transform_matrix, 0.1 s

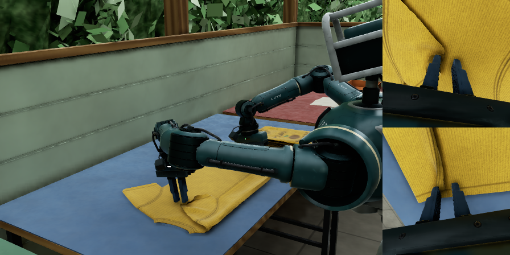R 432 -222 808, -19 1 -98, 98 0 -19, 20. L 514 128 806, -20 -1 -98, 98 1 -20, 20. Base. Camera -165 1082 1354, 53 -80 -27, -84 -55 -2
right matrix: 0.004 0.981 -0.195 0.432 1.000 -0.003 0.005 -0.222 0.004 -0.195 -0.981 0.808; gripper: 0.020
left matrix: -0.006 0.980 -0.197 0.514 1.000 0.005 -0.007 0.128 -0.005 -0.197 -0.980 0.806; gripper: 0.020
base: 0.000 0.000 0.000

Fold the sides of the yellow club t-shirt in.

right matrix: 0.004 0.989 -0.149 0.440 1.000 -0.002 0.007 -0.222 0.007 -0.149 -0.989 0.808
left matrix: -0.006 0.988 -0.153 0.522 1.000 0.006 -0.005 0.128 -0.004 -0.153 -0.988 0.806
